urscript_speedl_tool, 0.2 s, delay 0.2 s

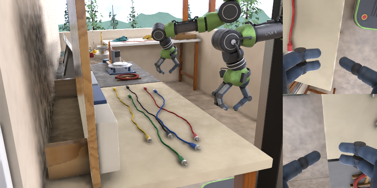R 126 327 1420, -12 99 10, -95 -8 -31, 30, tips 0 -24 129, 12 23 131, -12 23 131. L 288 328 844, -20 97 -12, 94 22 26, 29, tips 0 24 129, 12 -23 131, -12 -23 131. Base. Camera 395, -1 30 95, 100 3 0

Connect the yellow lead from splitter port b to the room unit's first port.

speedl(in_tool([0.004, 0.008, 0.001, 0.00, 0.00, 0.00]), a=5) # right
rq_move(194) # right
set_thumb([0.000, 0.000, 0.000]) # right
set_index([0.000, 0.000, 0.000]) # right
set_middle([0.000, 0.000, 0.000]) # right
speedl(in_tool([-0.004, -0.007, 0.006, 0.00, 0.00, 0.00]), a=5) # left
rq_move(195) # left
set_thumb([0.000, 0.000, 0.000]) # left
set_index([0.000, 0.000, 0.000]) # left
set_middle([0.000, 0.000, 0.000]) # left
set_base([0.176, -0.002, 0.01])
